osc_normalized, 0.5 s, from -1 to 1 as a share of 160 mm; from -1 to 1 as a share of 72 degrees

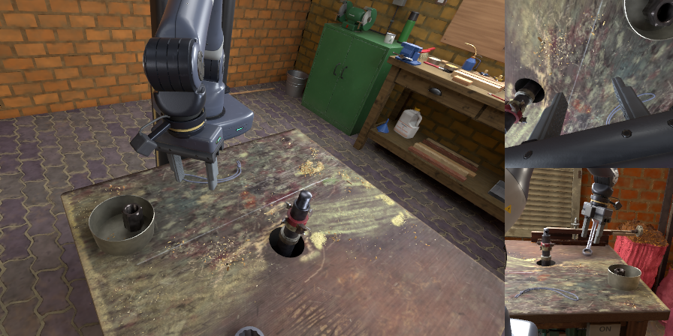R 478 -274 161, 5 16 -99, -83 -54 -13, 60. Camera 822 -488 529, -54 57 -62, 62 77 16

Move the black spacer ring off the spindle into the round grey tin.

[0.288, 0.428, 0.202, -0.204, -0.155, 0.141, -0.10]
